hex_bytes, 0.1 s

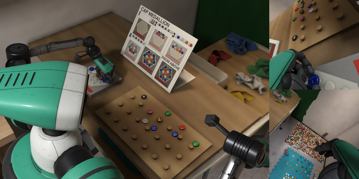R 297 688 410, 0 100 0, 82 0 57, 96, tips 15 -12 123, 21 106 124, 4 106 125, -13 107 122, -28 104 102. L -149 1024 1105, -2 100 1, -82 -2 57, 13, tips 17 -27 107, 18 -65 108, 7 -45 66, -10 -41 59, -22 -41 53. Base. Camera 1914, 0 70 71, 100 0 0

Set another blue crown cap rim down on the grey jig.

8008008008008008000008008008008008008008008008008008008008008008007FC801805800800800FFF800800800800800800800800800800800800800800800800800800
